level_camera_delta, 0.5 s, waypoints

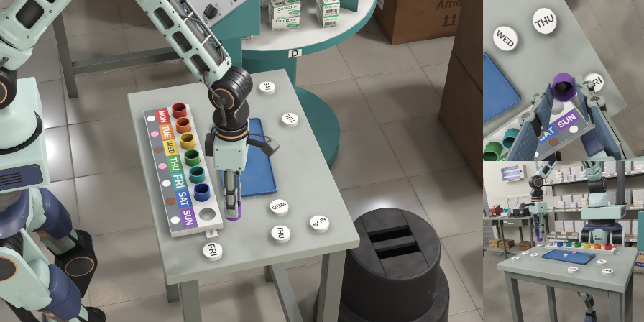R -35 1232 1116, -1 100 -9, -11 -9 -99, 34. Camera 1329, -1 71 71, 100 1 0

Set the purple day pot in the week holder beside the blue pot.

R490502496546500504496
